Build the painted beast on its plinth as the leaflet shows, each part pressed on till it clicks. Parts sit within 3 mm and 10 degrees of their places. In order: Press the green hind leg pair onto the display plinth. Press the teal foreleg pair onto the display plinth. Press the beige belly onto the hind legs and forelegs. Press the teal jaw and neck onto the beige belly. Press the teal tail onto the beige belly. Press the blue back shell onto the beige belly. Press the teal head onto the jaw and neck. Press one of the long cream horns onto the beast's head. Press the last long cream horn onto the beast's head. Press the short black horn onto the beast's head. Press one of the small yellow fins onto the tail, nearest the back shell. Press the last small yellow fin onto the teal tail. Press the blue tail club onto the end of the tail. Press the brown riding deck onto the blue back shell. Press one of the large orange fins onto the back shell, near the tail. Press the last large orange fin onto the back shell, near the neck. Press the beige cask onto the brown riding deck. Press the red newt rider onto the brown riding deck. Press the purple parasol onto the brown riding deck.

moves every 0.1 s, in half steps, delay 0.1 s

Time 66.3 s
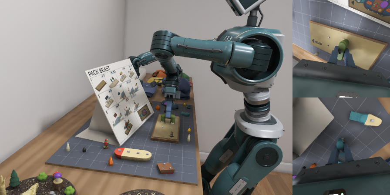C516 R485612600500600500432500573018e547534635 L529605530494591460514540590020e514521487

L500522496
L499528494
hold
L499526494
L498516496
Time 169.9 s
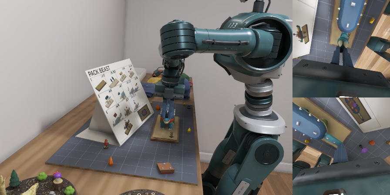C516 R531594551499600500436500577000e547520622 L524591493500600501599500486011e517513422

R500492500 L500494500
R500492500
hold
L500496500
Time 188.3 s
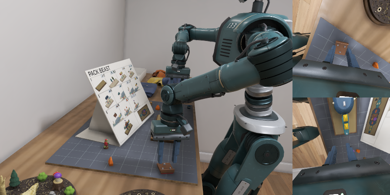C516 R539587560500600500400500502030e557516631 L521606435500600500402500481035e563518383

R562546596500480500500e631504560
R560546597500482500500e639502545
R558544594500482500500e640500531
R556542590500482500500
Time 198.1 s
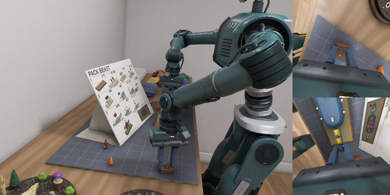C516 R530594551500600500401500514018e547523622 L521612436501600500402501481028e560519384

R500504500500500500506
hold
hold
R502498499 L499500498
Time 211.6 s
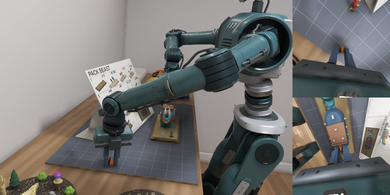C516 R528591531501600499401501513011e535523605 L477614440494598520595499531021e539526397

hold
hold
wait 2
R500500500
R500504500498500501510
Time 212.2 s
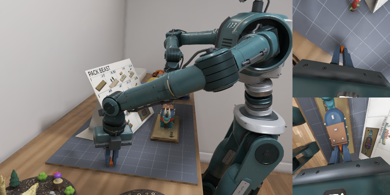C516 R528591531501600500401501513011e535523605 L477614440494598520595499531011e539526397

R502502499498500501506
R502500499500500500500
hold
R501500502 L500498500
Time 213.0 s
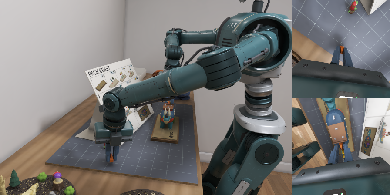C516 R528588531500600499401500514017e535522606 L477609441494598520595499530011e539525396

R503490532500548500500 L527454540500508500500
R508502545500570500500e527498542 L543466561500512500500
R510508554500582500500 L555470580500514500500
R509508556501584502500 L563468591500516500500
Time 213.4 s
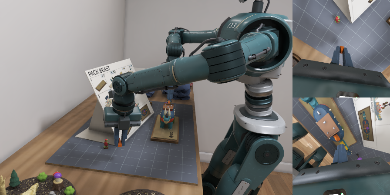C516 R529586539500600499416500554000e539521612 L484600451495598520597500524011e541520394

R507508548500574500500 L565466595502516499500
R506508537500560500500 L565468595501516497500
R503510523500536500500 L565468595499518498500
R501510511500516500500 L565468595500518500500e459488537
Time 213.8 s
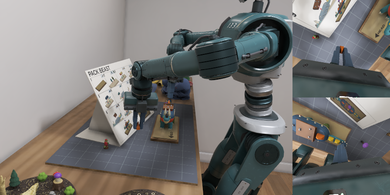C516 R531588549499600499453500588000e547522622 L499592471498598520599500512011e538519397

R500508504 L567468594502516499500
L567468594502516499500
L564466593500518500500
L564466593500518500500
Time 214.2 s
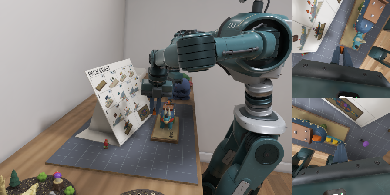C516 R531589550499600499457500590000e548523623 L513585492500598521600500499011e528518406

L560472584500514500500
L549480569500512500500
L533504546502508499500e477500550
L517526525502504499500
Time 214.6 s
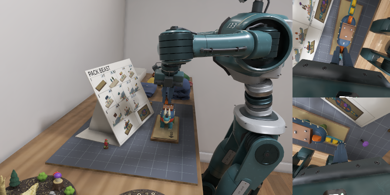C516 R531589550499600499456500590000e548523623 L525580509502598520599501488011e517517422

L507536510
L503534501500502500500
L499520498
L500508500
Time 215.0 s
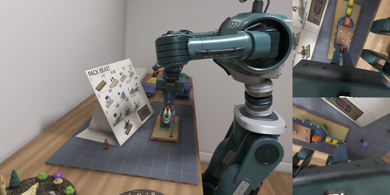C516 R531589550499600499456500590000e548523623 L526587511503598520599500486011e516520426

hold
hold
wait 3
L498502501499498498500
L497506499501498497500
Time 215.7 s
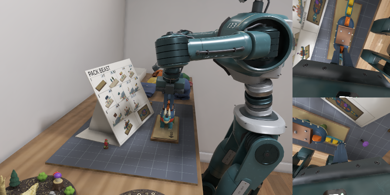C516 R531589550499600499456500590000e548523623 L526587511503598520599500487011e516521426

L500506500
L500504500
L500506500
L500508500
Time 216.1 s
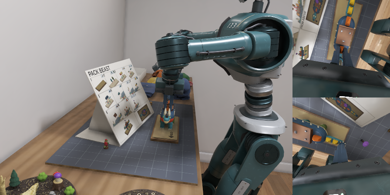C516 R531589550499600499456500590000e548523623 L526589511503598521599499487011e516521426

L502508499
L500506500
L500506500
hold
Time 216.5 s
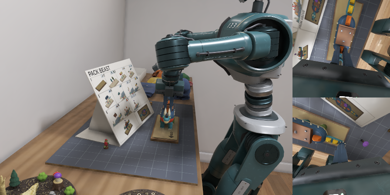C516 R531589550499600499456500590000e548523623 L526590511503598521599499487011e516522426

hold
R500512500 L500510500
R500522500 L500516500
R500516500 L501522502
L501528502
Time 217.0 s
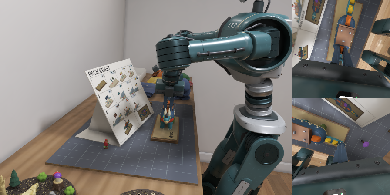C516 R531590550499600499456500590000e548524623 L526590511503598521599500487011e516522426

L499528503
L499526503
R500510500 L500516500
R500504500 L500504500
R500498500 L500496500
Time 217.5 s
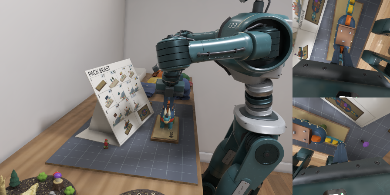C516 R531590550499600500456500590000e548524623 L526590511503598521599500487011e516523426

R500494500 L500492500
R500494500500502500500
R502496499
hold
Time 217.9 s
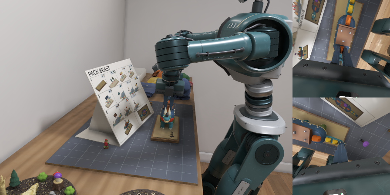C516 R531589550499600499457500590000e548524623 L526590511503598520599499487011e516522426

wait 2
L500500500
L500504500500500500510
L500502500500500500506
hold
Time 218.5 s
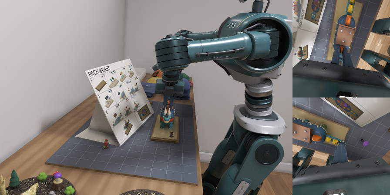C516 R531589550499600499457500590000e548524623 L526590511503598520599499487012e516522426

hold
R500498500 L500500500
R500486500 L500488500
R499472503500498500526 L500474500500498500500
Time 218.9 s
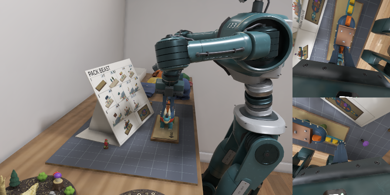C516 R531589550499600499457500590000e548523623 L526589511503598520599499487017e516522426

R498464510500496500500 L498458496500494500500
R496464522500494500500 L492448489498488501510
R492490549500484500500 L479464473494472501500
R488518576500476500500e557492549 L466490457488454499500e510480477
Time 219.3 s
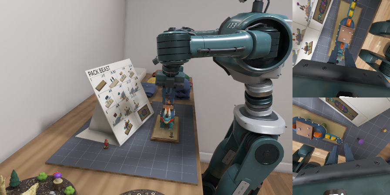C516 R530582554499600499453500588024e550520625 L525580509501598519600500495026e516518425

R485536596500470500500e570496552 L453508441485438497500e515486472
R480542605500466500500 L444516428481426494500
R479546610500464500500 L441520420480418492500
R479546612500464500500 L441520420481418490500
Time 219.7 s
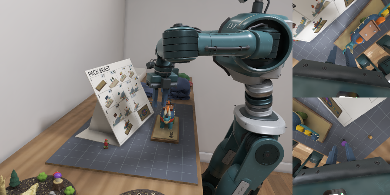C516 R526590576500600499434500575026e565519637 L514582495498600507590499544027e519515418

R480544609500466500500 L441518420484418486500
R480540601500466500500 L441518422485418485500
R474536576500470500500 L441518422489420483500e517502476
R464532552501474502500 L441518420493420481500e516500478
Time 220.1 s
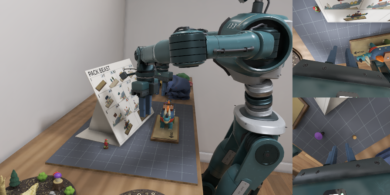C516 R522599599500600499417501556026e578520643 L501586478509600496546499589027e523517412

R453526527501478502500 L439518421494420480500
R448524509502480499500 L440520423498418479500
R464522501502488499500 L442520431501418481500
R484520499501496502500 L443518446504420482500
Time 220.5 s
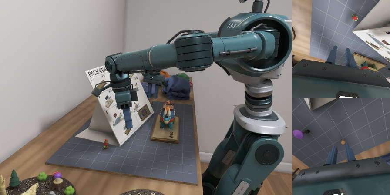C516 R512605604501600500409501542026e573522640 L488590461526597505485499599027e526518408

R496514500 L443518478507420483500
L444518513510420484500
L446518544511426487500
L454518555512436489500
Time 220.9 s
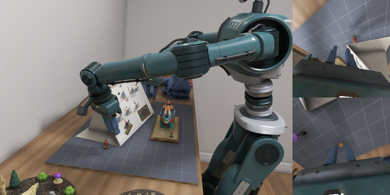C516 R511608604500600500409500541026e571524639 L476594459529592528430500572027e525523410

L468522546510452493500
L479528529505470497500
L490532514503486501500
L497530504
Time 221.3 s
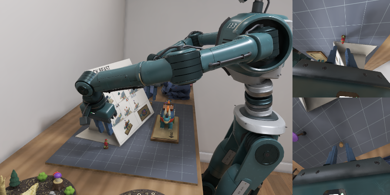C516 R511608604500600500409500541026e571524639 L469600467522588542411500546027e523528415

L500518500
hold
L502502499
hold
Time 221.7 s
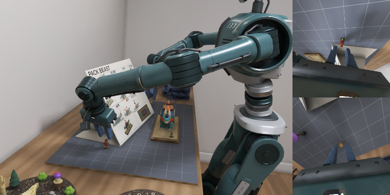C516 R511608604500600500409500541026e571524639 L469603468521588542411500546027e522530416

hold
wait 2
R501516502500498500500e491498496
R501530502502498499500e490506494
R501530502e493512495
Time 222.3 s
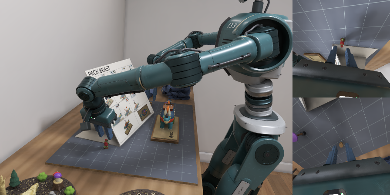C516 R511609604500600500409500540026e570523639 L469603467521588542411500546027e523530416

R501524502e496508497
R498512501
hold
R500500500
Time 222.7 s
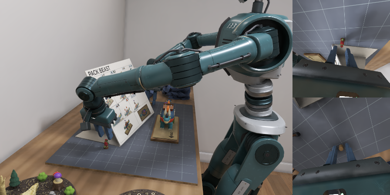C516 R511614605500600501408500540026e569525638 L469603468521588542411500546027e523530416

R500502500500500500474
hold
R500500500
hold
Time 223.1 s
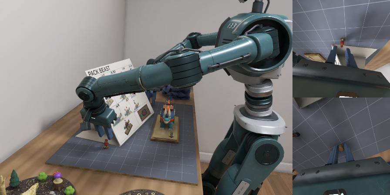C516 R511614604500600501408500540015e569525638 L469603467521588542411500546027e523530416

hold
hold
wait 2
R500486500 L498514501501498497500
R500468500 L499528503501494497500
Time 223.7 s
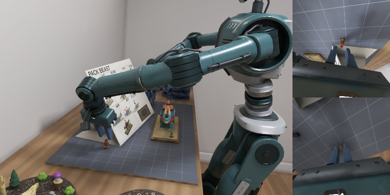C516 R511614604500600501408500540013e569525638 L469603467522588542411500546027e523530416

R500444500 L501536502
R502424499 L500536500
R502412499 L500530500
R502412499 L500520500
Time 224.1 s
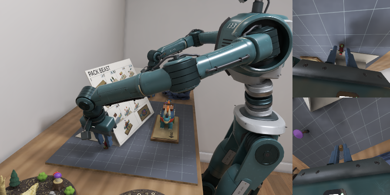C516 R511600604500600501408500540013e572521640 L469611468522588543410501544027e522534419

R503416496 L500512500
R505424488499498498500
R509446466499496498500
R514472441500494500500e480486492 L500500500500500500473
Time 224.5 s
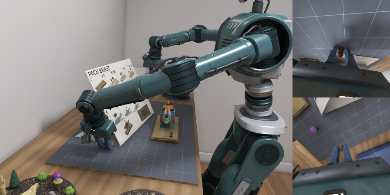C516 R512582602500600500408500540013e575516642 L469613468522588543410500544027e522536420

R518492414500490500500
R523502393500488500500
R528506384500488500500
R527506382500488500500
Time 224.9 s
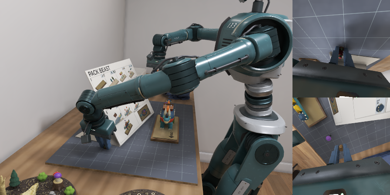C516 R516581582500600500405500532013e567514638 L469613468522588543410500544015e522535420

R527506382499488498500e427504450
R527506382499488498500e423504439
R527504382500488500500e422506428
R527504382498488501500e426508419
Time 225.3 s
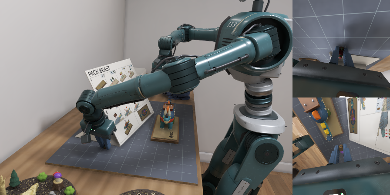C516 R522582556501600500403500524013e551515627 L469613468521588543410500544015e522535420

R524504386498488501500e431508412
R523506389498490501500
R520504408499490498500
R514502432
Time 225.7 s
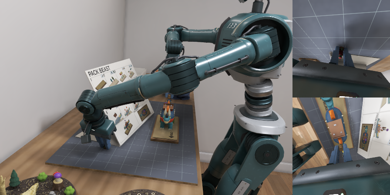C516 R528583530500600500401500515013e536518607 L469613468522588543410500544015e522536420

R510510463498496501500
R503516485
R501514497
hold
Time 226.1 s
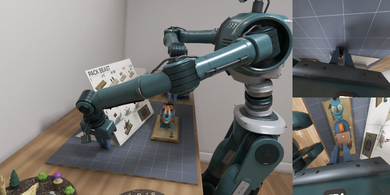C516 R530585523500600499401500512013e532520598 L469613468522588543410500544015e522535420

hold
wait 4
R497504499
R497506499
R499506498
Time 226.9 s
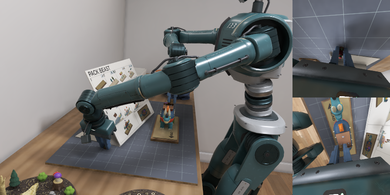C516 R530586523500600499401500512013e532520598 L469613468522588543410500544015e522535420

R499506498
R500508500
R500508500
R500508500
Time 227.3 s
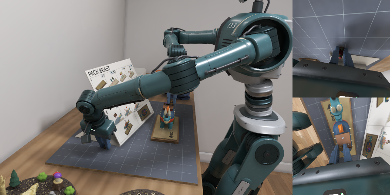C516 R530587523500600499401500512013e532521598 L469613468522588543410500544015e522535420

R500506500
R500504500
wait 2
R498510501
R498516501
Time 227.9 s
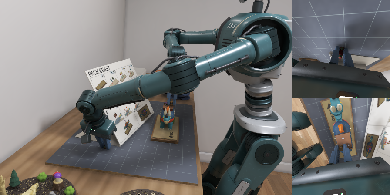C516 R530588523500600499401500512013e532521598 L469613468522588543410500544015e522535420

R498524501
R498528501
R498528501
R498526501
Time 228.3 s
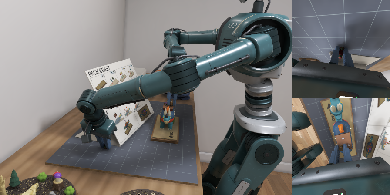C516 R530588523500600499401500512013e532522598 L469613468521588543410500544015e522535420

R498516501
R498504501
R498498501
R498492501
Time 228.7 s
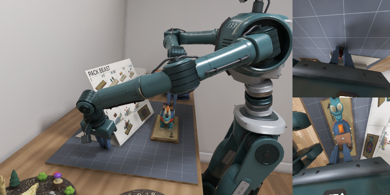C516 R530588523500600499401500512013e532522598 L469613468522588543410501544015e522536420

hold
hold
hold
hold
hold
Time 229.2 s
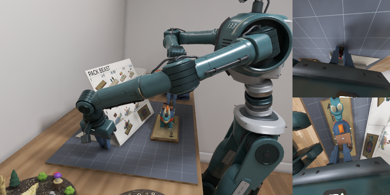C516 R529588523500600499401501512013e532521598 L469613468522588543410500544015e522535420

R502500499
R502504499500500500510
R500502500500498500508
hold
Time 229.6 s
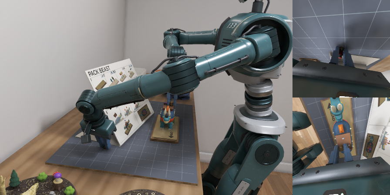C516 R530588523500600499401501512020e532522598 L469613468522588543410500544015e522535420

hold
R500500500 L500498500
R500490500 L500488500
R500480504 L500472500
R502484521 L500448500
